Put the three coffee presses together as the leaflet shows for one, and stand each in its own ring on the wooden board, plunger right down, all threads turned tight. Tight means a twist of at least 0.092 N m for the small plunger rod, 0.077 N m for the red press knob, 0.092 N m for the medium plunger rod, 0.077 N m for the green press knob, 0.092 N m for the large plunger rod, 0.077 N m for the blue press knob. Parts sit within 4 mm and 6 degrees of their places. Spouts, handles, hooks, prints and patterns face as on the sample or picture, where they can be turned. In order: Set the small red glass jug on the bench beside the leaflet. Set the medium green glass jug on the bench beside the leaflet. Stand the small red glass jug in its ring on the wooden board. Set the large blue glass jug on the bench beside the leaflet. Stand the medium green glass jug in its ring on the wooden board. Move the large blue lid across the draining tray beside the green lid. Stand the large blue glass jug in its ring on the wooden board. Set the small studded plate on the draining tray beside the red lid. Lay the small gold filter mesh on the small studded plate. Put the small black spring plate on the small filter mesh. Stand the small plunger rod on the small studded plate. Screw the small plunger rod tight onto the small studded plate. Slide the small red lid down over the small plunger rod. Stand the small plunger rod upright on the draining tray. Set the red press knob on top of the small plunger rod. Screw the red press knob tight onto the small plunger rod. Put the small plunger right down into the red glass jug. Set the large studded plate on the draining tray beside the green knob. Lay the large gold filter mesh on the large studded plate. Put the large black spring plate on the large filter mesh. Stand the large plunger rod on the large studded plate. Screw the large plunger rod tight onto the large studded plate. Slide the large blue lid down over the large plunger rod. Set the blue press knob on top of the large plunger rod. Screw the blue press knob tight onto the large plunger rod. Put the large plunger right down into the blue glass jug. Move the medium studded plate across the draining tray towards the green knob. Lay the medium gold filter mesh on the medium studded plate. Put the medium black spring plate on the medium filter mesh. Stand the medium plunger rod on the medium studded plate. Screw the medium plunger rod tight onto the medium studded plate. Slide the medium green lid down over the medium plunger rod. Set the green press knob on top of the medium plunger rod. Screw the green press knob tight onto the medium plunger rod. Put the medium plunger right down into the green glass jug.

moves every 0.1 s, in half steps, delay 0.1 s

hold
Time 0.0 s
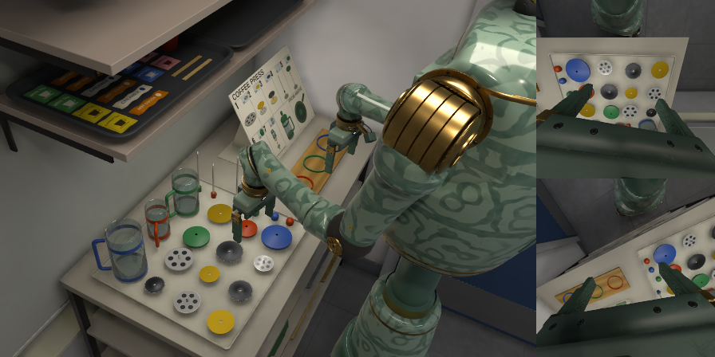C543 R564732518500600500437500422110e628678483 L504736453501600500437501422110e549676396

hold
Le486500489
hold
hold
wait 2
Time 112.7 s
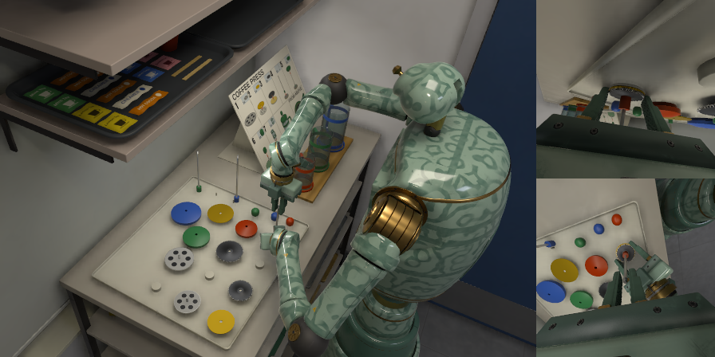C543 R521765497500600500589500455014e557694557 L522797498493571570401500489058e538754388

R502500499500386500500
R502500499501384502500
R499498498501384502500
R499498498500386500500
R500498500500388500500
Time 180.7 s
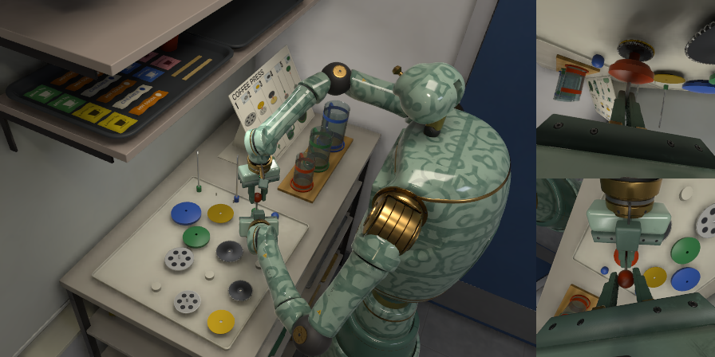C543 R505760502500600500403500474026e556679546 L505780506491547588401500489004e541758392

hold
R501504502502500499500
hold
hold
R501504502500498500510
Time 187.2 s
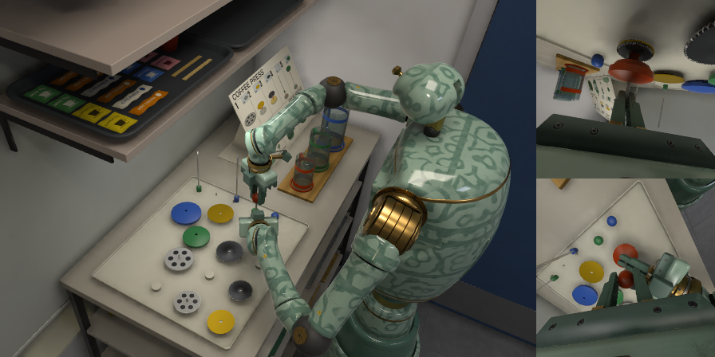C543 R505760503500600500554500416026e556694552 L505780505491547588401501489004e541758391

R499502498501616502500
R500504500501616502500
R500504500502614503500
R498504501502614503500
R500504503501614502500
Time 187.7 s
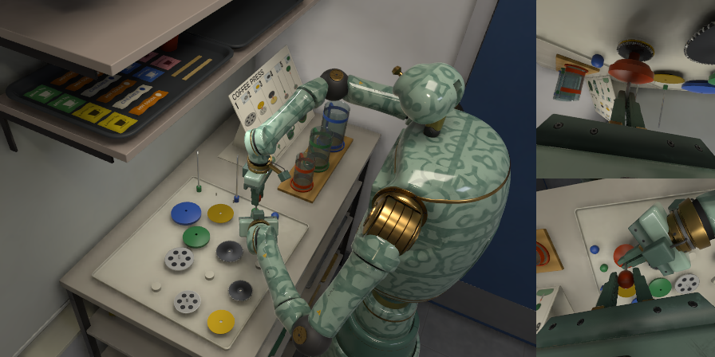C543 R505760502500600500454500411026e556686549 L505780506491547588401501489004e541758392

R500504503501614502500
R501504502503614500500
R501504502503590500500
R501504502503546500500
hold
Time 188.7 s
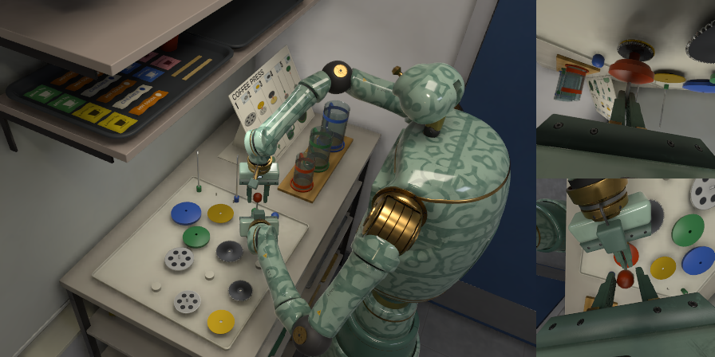C543 R505761503500600500400500495035e556678545 L506780506491547588401500490005e541758392

R500498497500492500500
R499498498500452500500
R500498500499410498500
R501500502500390497500
R500500500500388500500
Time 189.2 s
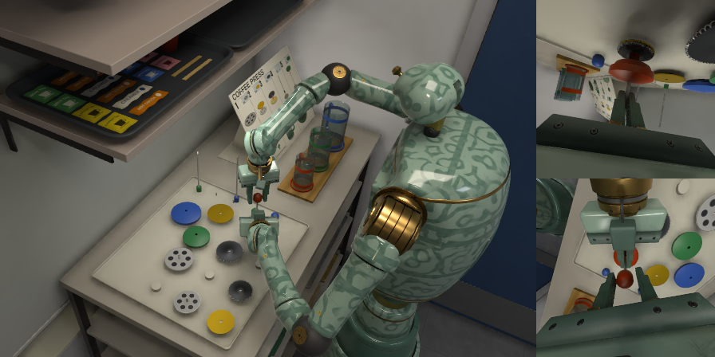C543 R505760502500600500408500462035e556681547 L506780506491547588401500490005e541758392

R500498500500386500500e501524514
R502498499499384498500
R500498500499386498500
R500500500499386498500
R500500500500386500500
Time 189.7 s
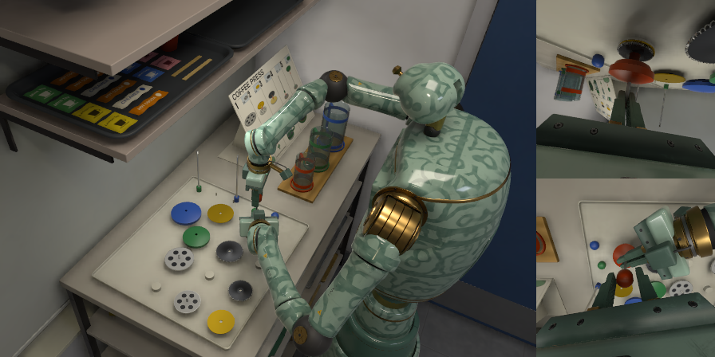C543 R505760503500600500486500401035e556689551 L506780506491547588401500490005e541758392

R502500499500386500500
R502498499502384499500
R500498500502386499500
R500500500500386500500
R500500500499386498500
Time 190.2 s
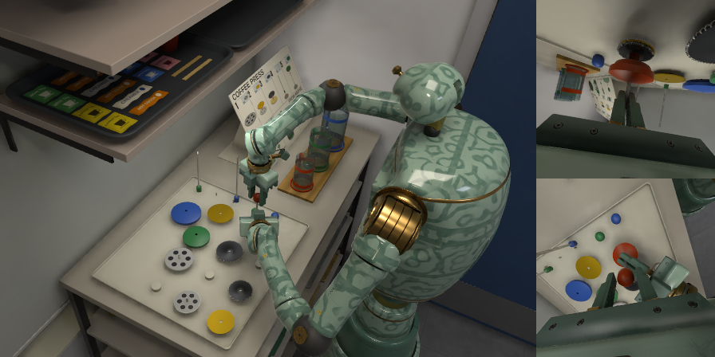C543 R505760502500600501579500438035e556698552 L506780506491547588401500490005e541758392

R502498499499384498500
R502498499500386500500
R500500500500386500500
R500500500500386500500
R500498500500386500500
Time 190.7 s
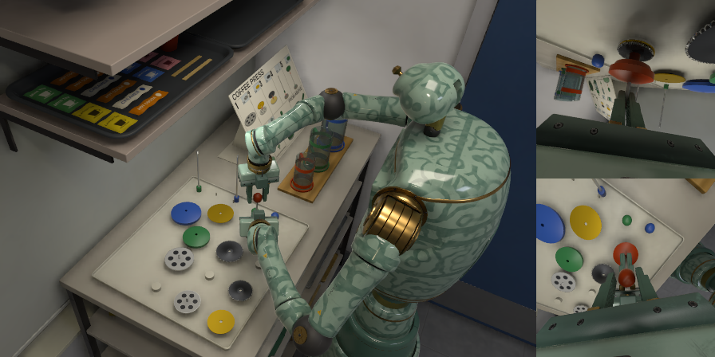C543 R505760503500600500593500536035e557705552 L506780506491547588401500490005e541758392

R502498499500386500500
R502500499502386499500
R500500500502386499500
R500498500500386500500
R500498500500386500500
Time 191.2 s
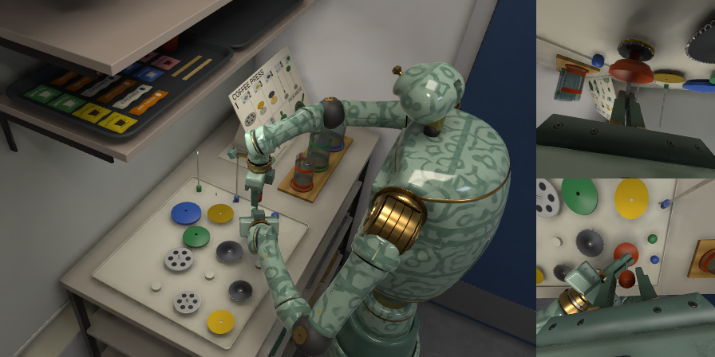C543 R505760503500600501515499599035e557712551 L506780506491547588401500490005e541758392

R500498500500384500500
R500500500500386500500
R502500499500386500500
R502498499500394500500
R500500500502432499500
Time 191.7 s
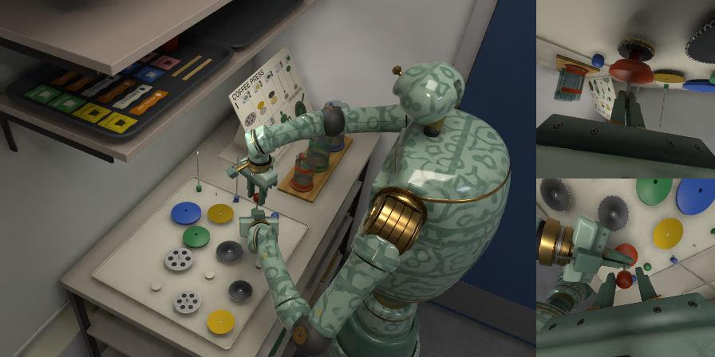C543 R505760503500600500422500563035e558718549 L506780506491547588401500490005e541758392

R500500500502474499500
R500500500500496500500
R501498502500500500486
hold
hold
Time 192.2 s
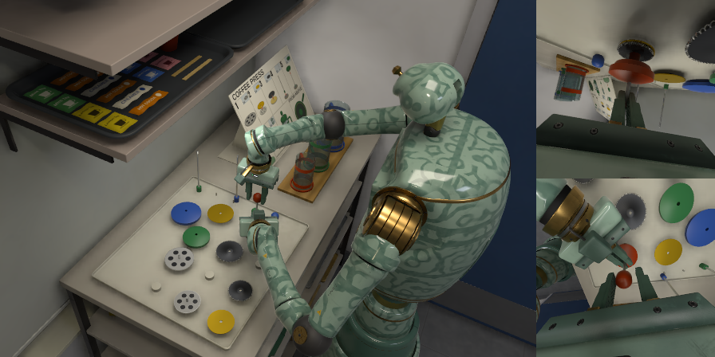C543 R505760502500600500407500536030e559720547 L505780506491547588401500489005e541758392

R500500500
R500500500500508500500
R500500500500548500494
R500500500500590503500
R500500500500610503500
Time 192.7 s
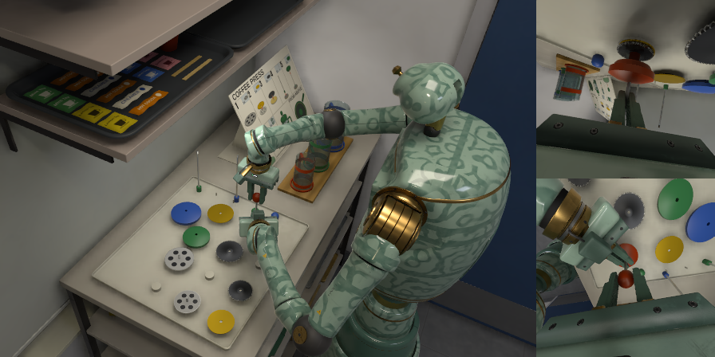C543 R505760502501600500412500548026e558719548 L505780506491547588401500489005e541758392

R500500500501614502500
R500500500500614500500
R502500499500614503500
R502500499500614503500
R502500499500614503500
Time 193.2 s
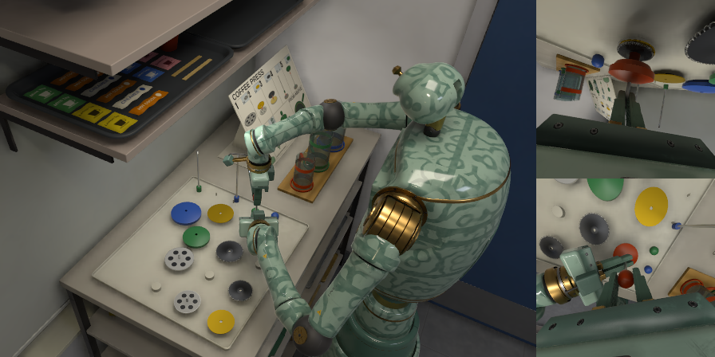C543 R505760503500600501496500600026e557712551 L505780506491547588401500490005e541758391

R500500497500616500500
R500500497500616500500
R502500496500614503500
R502500496500614503500
R500502497500614503500
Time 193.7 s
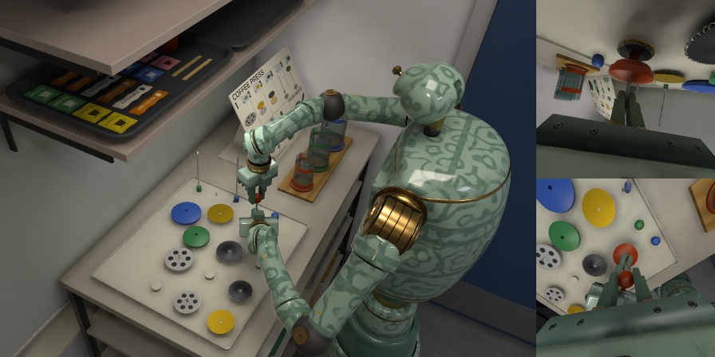C543 R505760503500600501584499554026e556705552 L505780505491546588401500489005e541758391

R500502497498614501500
R500502497500614503500
R500502497500614503500
R500502497500614503500
R500502497500616503500
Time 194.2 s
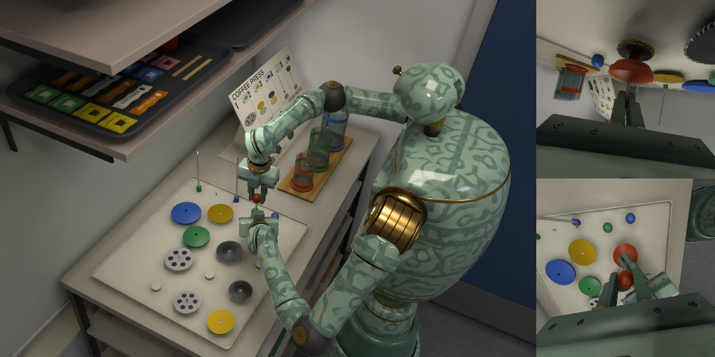C543 R505760503500600501589500454026e556698552 L505780505491547588401501489005e541758391

R499502498501616502500
R499502498501614502500
R499502498501614502500
R500502500501616502500
R500504500501616502500
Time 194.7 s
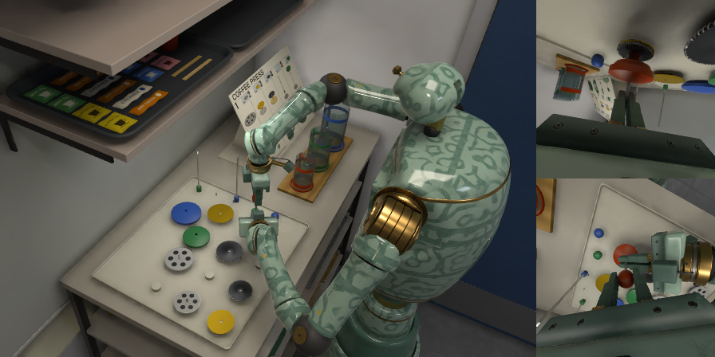C543 R505760502501600500505500400026e555690551 L505780505491547588401501489005e541758392

R500504500501614502500
R501504502501614502500
R501504502501614502500
R500504503503614500500
R501504502503606500500
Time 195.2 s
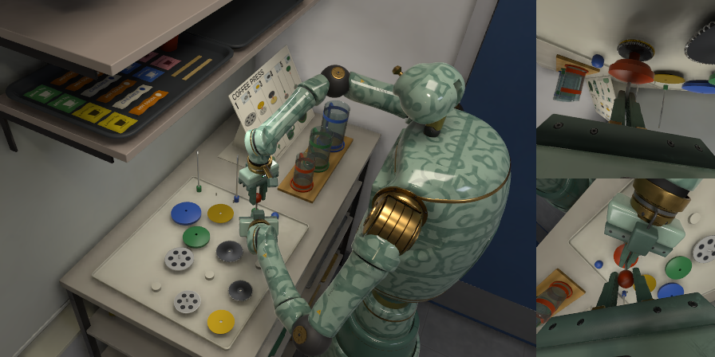C543 R505760502500600499416500446026e556682548 L505780506491548588401500489005e541758392

R501504502503568500500
R501504502
hold
hold
R501504502500500500510
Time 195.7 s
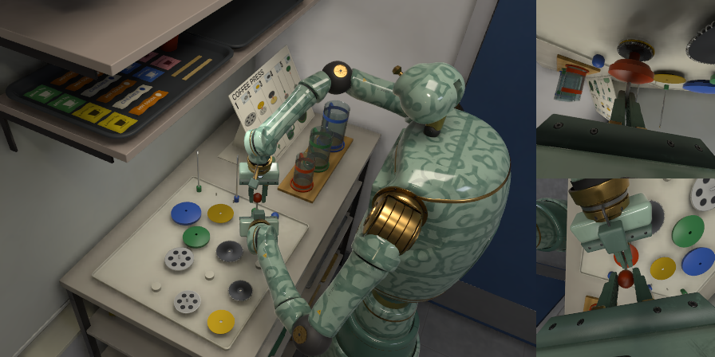C543 R505760502500600500400500494026e556678545 L506780506491547588401500490005e541758392

R501504502500500500509
hold
hold
R502498499500476500500
R502498499500432500500
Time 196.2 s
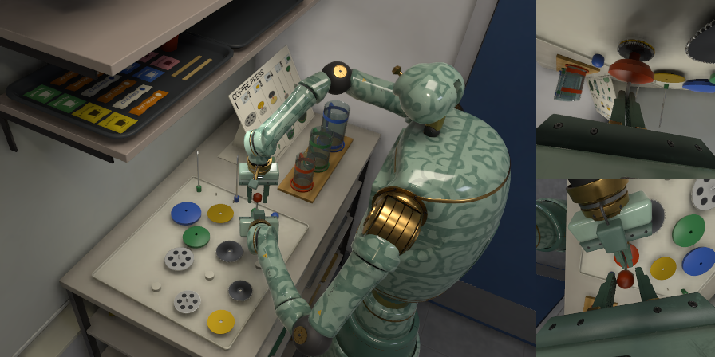C543 R505761503500600500400500492035e556678545 L506780506491547588401500490005e541758392

R500498500500398500500
R500498500499388498500
R500500500499388498500
R500500500500386500500
R500498500500386500500
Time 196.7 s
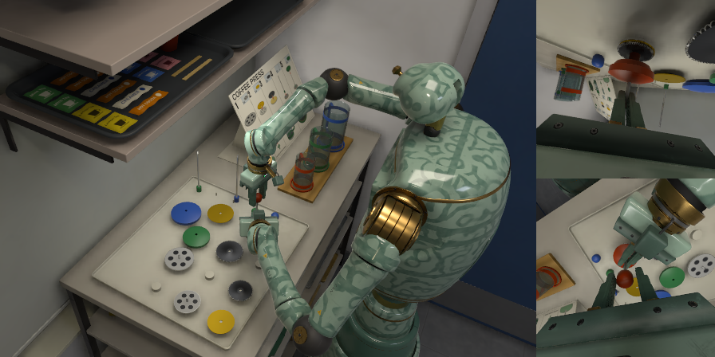C543 R505761502500600500446500416035e555686549 L506780506491547588401500490005e541758392

R500498500500386500500
R500500500500388497500e500524503
R502500499500388497500
R500498497500386500500
R500498500500386500500
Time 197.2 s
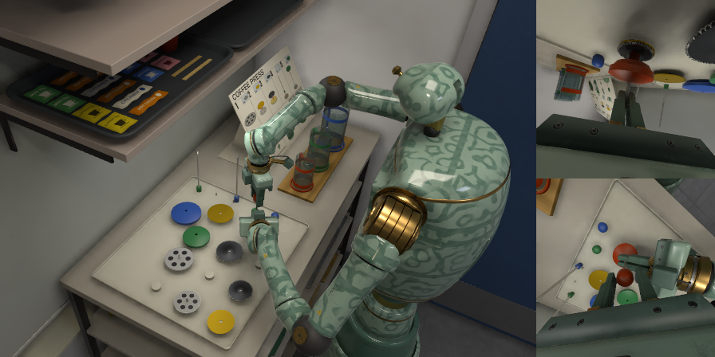C543 R505761502500600500544500410035e555693551 L506780506491547588401500490005e541758392

R501500502500388500500
R500500500499388498500
R500500500500386500500
R502498499500386500500
R502498499502386499500
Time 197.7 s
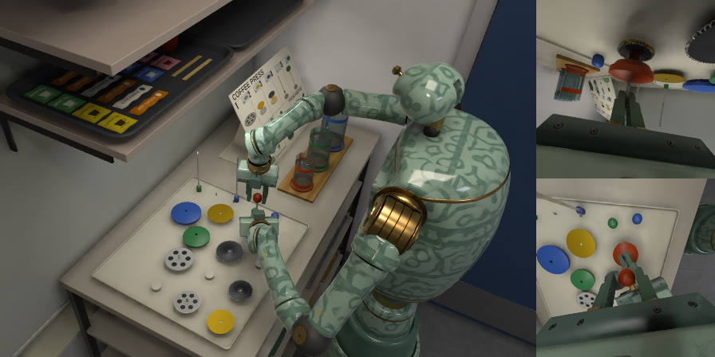C543 R505761503500600500600500492035e556702553 L505780506491547588401500490005e541758392

R500498500502388499500
R500500500500388500500
R500500500500386500500
R500500500500386500500
R502498499500386500500
